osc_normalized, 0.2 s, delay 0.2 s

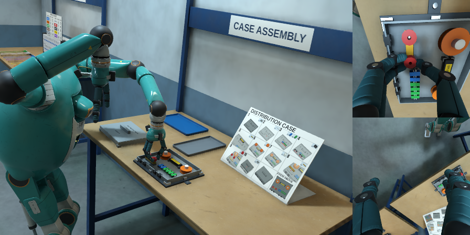R 298 -400 382, 1 0 -100, 0 100 0, 126, tips 0 -75 146, 12 74 147, -12 74 147. L 488 -50 49, 1 0 -100, 85 52 1, 17, tips 0 18 146, 12 -16 146, -12 -17 147. Base. Camera 488 -1497 780, 5 94 -34, 100 -2 9

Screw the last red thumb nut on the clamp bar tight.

[0.000, 0.000, 0.000, 0.000, 0.000, 0.000, -1.00, 0.000, 0.000, 0.000, 0.000, 0.000, 0.000, 0.000, 0.000, 0.000, 0.001, 0.001, -0.001, 0.015, 0.000, -0.615, 0.96, 0.000, 0.000, 0.000, 0.000, 0.000, 0.000, 0.000, 0.000, 0.000, 0.000, 0.000, 0.000]
